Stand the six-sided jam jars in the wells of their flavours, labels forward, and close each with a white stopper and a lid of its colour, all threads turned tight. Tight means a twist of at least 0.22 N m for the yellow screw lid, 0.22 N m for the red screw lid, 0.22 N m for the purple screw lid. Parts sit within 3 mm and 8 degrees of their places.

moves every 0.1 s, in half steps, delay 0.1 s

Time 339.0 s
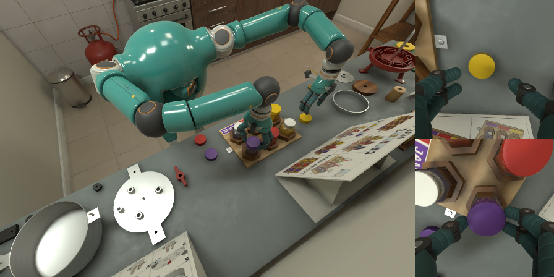C555 R535642344500600500581500441043t500471645i512532647m488530646e463592329 L602649390500600500587500549061t500540645i512462646m488462646e588589463

R501502502500572500500t500525491i500479494m500480494
R501502502500576500500
R503500501500576500500t500525491i500479494
R503500501500574500500m500482495
R503502501500562500500
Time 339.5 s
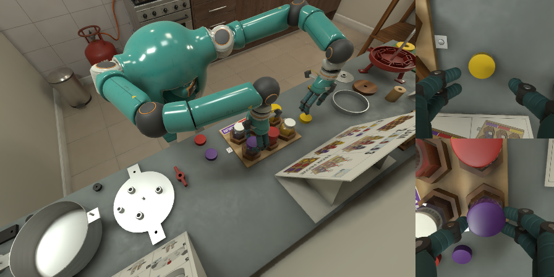C555 R536642344500600500525500403040t500472645i512530646m488528646e463592329 L602649390500600500587500549061t500540645i512462646m488462646e588589463

R502504499498544501500
R502504499500534500500
R502502499500530500500
R502504499500530500500
R502504499500532500500
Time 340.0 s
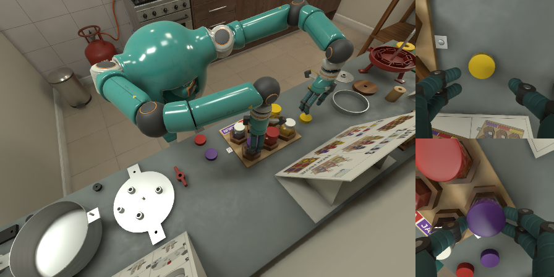C555 R536642344500600500493500400040t500472645i512530646m488528646e463592329 L601649390500600500587500549061t500540645i512462646m488462646e588589463

R502502499500532500500
R502504499500532500500
R500500500500496500500
hold
hold
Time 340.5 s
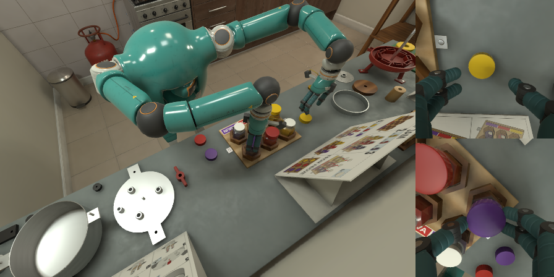C555 R536642344500600500481500402040t500472645i512530646m488528646e463592329 L602649390500600500587500549061t500540645i512462646m488462646e589589463

hold
hold
Rt500520493i500484496m500485496 L498518501t500497500i500502500m500502500
R502498499t500508498i500494499m500494499 L496536500t500496500i500503500m500503500
Rt500499500i500501500m500501500 L496556500t500498500i500502500m500502500
Rt500498500i500502500m500502500 L497564499t500495500i500504500m500504500
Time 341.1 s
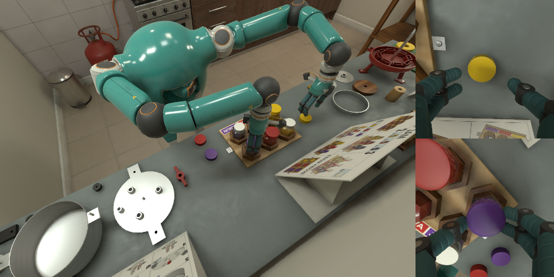C555 R536642344500600500481500402041t500471645i512530646m488528646e463592329 L601654390500600500587500549057t500537645i512463646m488463646e589590463

R500498500t500497500i500503500m500503500 L500552500t500497500
R500496500t500497500i500504500m500504500 L500530500t500495500i500505500m500505500
R497490499500496500500t500491500i500508500m500510500 L500514500t500495500i500505500m500505500
R491480501500490500500i500506500m500510500 Li500505500
R472472500500476500500m500506500 Lt500495500i500505500m500505500
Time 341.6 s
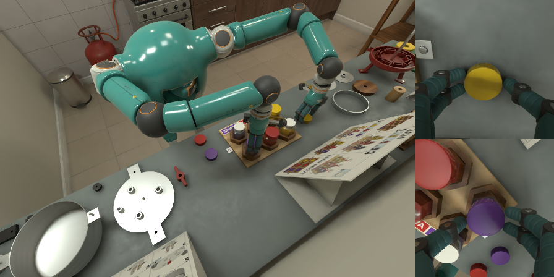C555 R535640344500600500484500401058t500462645i512538646m488537646e463591329 L601664390500600500587500549045t500531645i512469646m488469646e589592463

R452470498500456500500 Lt500501500i500505500m500499500
R431484497500434500500 Lt500495499i500503499m500503499
R414500500500420500500e429504451 L499498498t500486496i500510498m500510498
R404518499501412502500e422514451 L497492499500496500500t500476492i500516496m500517496
R404530499501410502500e426524458 L496482498500488500500t500475491i500518495m500519495
